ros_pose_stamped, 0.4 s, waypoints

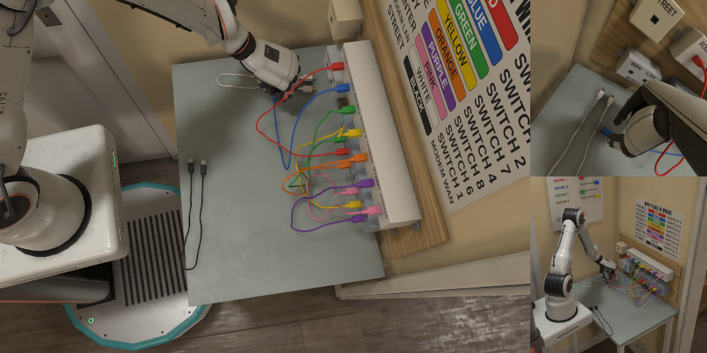R 604 263 54, -3 0 -100, 94 -33 -2, 8, tips 22 45 177, 23 87 178, 8 62 106, -14 57 94, -30 55 85. Camera 451 -270 920, 7 32 -95, 97 -24 -1
pose: {position: {x: 0.6037, y: 0.2634, z: 0.0540}, orientation: {x: -0.814, y: -0.580, z: 0.011, w: 0.007}}
gripper: {position: 0.0080}
thumb: {thumb_x: 0.0218, thumb_y: 0.0452, thumb_z: 0.1769}
index: {index_x: 0.0227, index_y: 0.0871, index_z: 0.1781}
middle: {middle_x: 0.0082, middle_y: 0.0620, middle_z: 0.1057}
ring: {ring_x: -0.0141, ring_y: 0.0572, ring_z: 0.0936}
little: {little_x: -0.0301, little_y: 0.0553, little_z: 0.0848}

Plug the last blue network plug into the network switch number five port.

pose: {position: {x: 0.6017, y: 0.2599, z: 0.0363}, orientation: {x: -0.819, y: -0.573, z: 0.008, w: 0.012}}
gripper: {position: 0.0085}
thumb: {thumb_x: 0.0223, thumb_y: 0.0458, thumb_z: 0.1763}
index: {index_x: 0.0224, index_y: 0.0871, index_z: 0.1779}
middle: {middle_x: 0.0089, middle_y: 0.0618, middle_z: 0.1050}
ring: {ring_x: -0.0144, ring_y: 0.0575, ring_z: 0.0930}
little: {little_x: -0.0304, little_y: 0.0550, little_z: 0.0848}
